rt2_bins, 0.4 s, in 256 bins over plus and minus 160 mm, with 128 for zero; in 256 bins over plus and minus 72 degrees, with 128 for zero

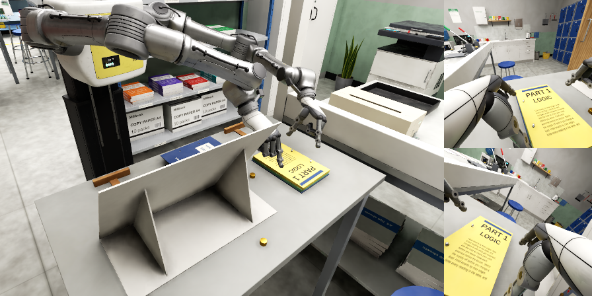R 762 42 72, 12 6 -99, 95 -30 10, 71, tips 9 -10 133, 17 108 136, 7 47 81, -11 43 72. L 806 220 72, -4 -54 -84, -98 19 -7, 73, tips 9 10 133, 16 -112 134, 6 -47 81, -11 -43 71. Base. Camera 1054 -636 565, -48 69 -55, 81 59 4

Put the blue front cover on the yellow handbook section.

0 128 127 129 128 128 128 80 128 128 128 128 128 128 128 128 128 128 128 128 128 128 128 128 128 128 75 128 128 128 128 128 128 128 128 128 128 128 128 128 128 128
